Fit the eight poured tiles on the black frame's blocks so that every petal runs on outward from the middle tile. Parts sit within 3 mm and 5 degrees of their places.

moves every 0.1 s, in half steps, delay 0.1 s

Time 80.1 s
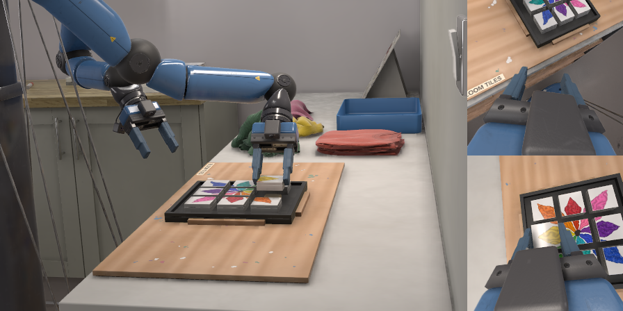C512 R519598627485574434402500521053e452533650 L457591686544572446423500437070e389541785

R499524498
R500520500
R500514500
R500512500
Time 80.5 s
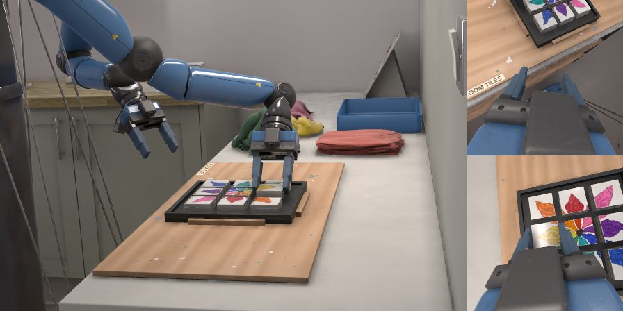C512 R518603627485574434402500521053e454531650 L457591686544572446423500437070e389541785

R500512500
R500508500
R500504500
R500504500500500500500
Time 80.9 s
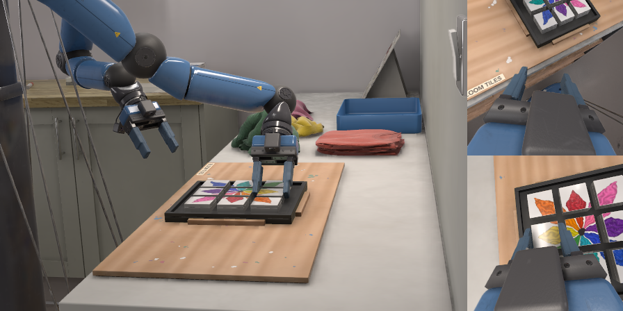C512 R518604627485574434402500521053e455530650 L457591686544572446423500437070e389541785

hold
hold
R500500500500500500500
hold
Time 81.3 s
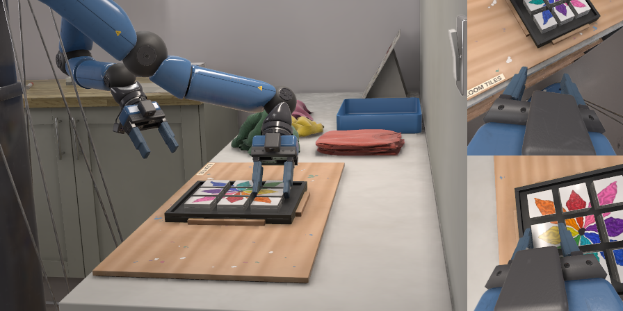C512 R518604627485573434402500521053e455530651 L457591686544572446423500437070e389541785

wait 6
R500500500500500500510
R500500500500500500505
hold
hold
hold
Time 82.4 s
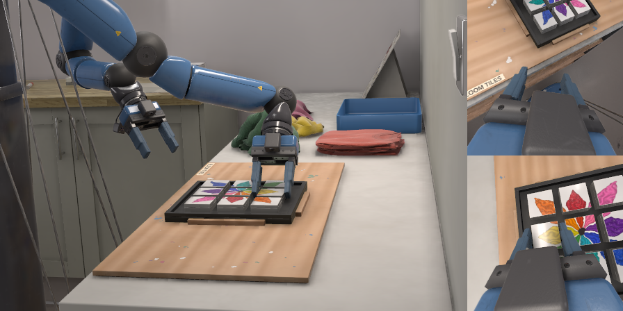C512 R518605627485573434402500521058e455530651 L457591686544572446423500437070e389541785

R500494500
R500488500
R499478498
R497462499
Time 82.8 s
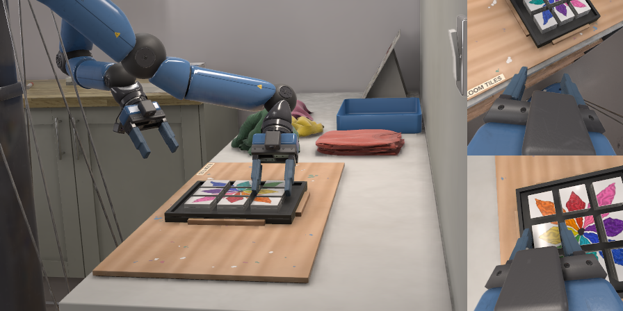C512 R518602627485573434402500521058e454531650 L457591686544572446423500437070e389541785

R494454494500496500500
R487454485500490500512
R472452472500486500500
R458450457500482500500
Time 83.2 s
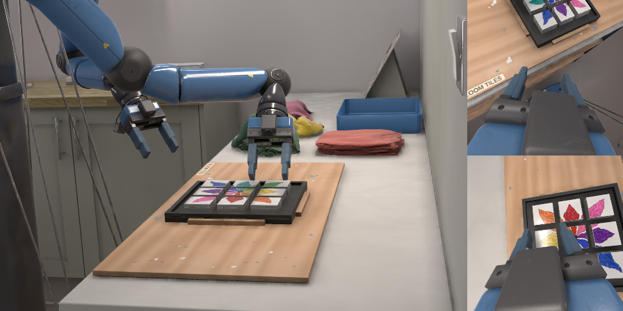C512 R515591624490574433401500515059e443540647 L457591686544572446423500437070e389541785

R448448446500478500500
R442452441498476501500
R446460444498478501500
R458472457498482501500
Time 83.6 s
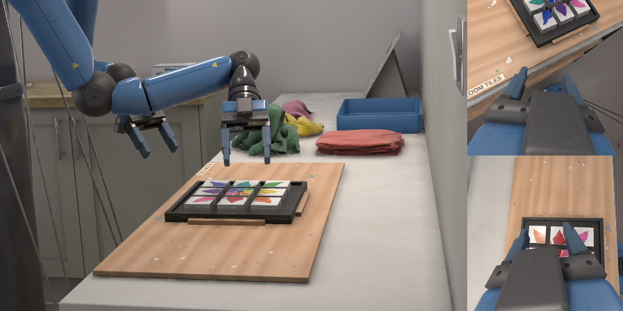C512 R504581612502574433400500498070e424550641 L457591686544572446423500437070e389541785

R474482473498488501500
R489492487498494501500
hold
hold
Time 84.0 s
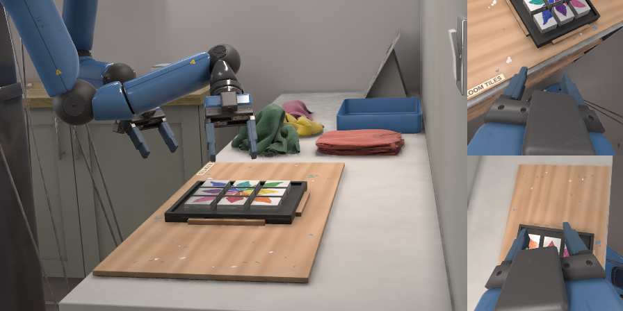C512 R500579608506574433400500492070e419552640 L457591686544572446423500437070e389541785

hold
hold
hold
hold
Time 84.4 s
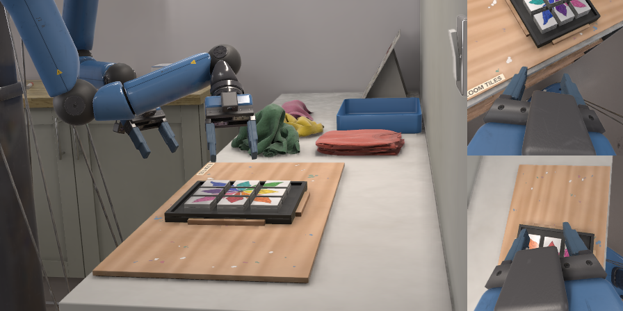C512 R500579608506574433400500492070e419552640 L457591686544572446423500437070e389541785

hold
hold
hold
hold
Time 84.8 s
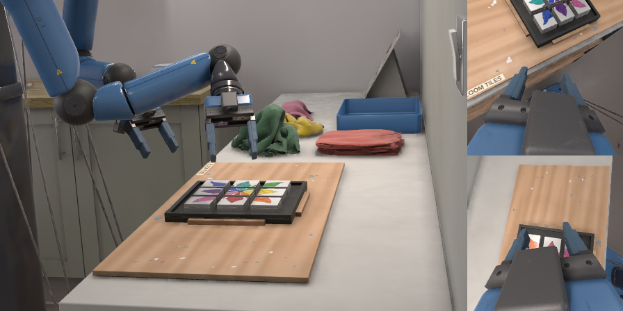C512 R500579608506574433400500492070e419552640 L457591686544572446423500437070e389541785

done
